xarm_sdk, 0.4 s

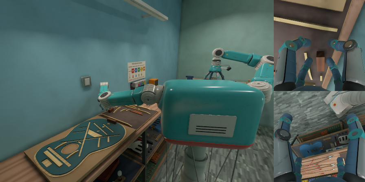R 371 -196 346, 0 0 -100, 0 100 0, 126, tips 0 -73 123, 72 0 123, 0 72 123, -72 0 123. L 370 698 78, -1 0 -100, -48 88 0, 49, tips 0 31 123, 31 0 123, 0 -31 123, -32 0 124. Base. Camera -662 253 556, 95 14 -28, 14 -99 -2
right.set_servo_cartesian([371.5, -196.1, 345.5, 179.9, -0.1, 179.9])
right.set_gripper_position(850)
right.move_thumb(0.0, -72.6, 123.2)
right.move_index(72.4, 0.0, 123.3)
right.move_middle(0.0, 72.4, 123.3)
right.move_ring(-72.4, 0.0, 123.3)
left.set_servo_cartesian([370.2, 698.3, 78.4, 180.0, -0.5, -151.3])
left.set_gripper_position(330)
left.move_thumb(0.0, 31.4, 122.9)
left.move_index(31.5, 0.0, 123.4)
left.move_middle(0.0, -30.9, 122.8)
left.move_ring(-31.6, 0.0, 123.6)
base.move(0.0, 0.0, 0.0)

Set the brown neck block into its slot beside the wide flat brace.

left.set_servo_cartesian([430.8, 684.6, 79.0, 179.9, 0.1, -149.9])
left.set_gripper_position(332)
left.move_thumb(0.0, 31.3, 123.8)
left.move_index(31.5, 0.0, 123.7)
left.move_middle(0.0, -31.0, 122.8)
left.move_ring(-31.7, 0.0, 123.5)
base.move(0.2, 0.0, 0.0)
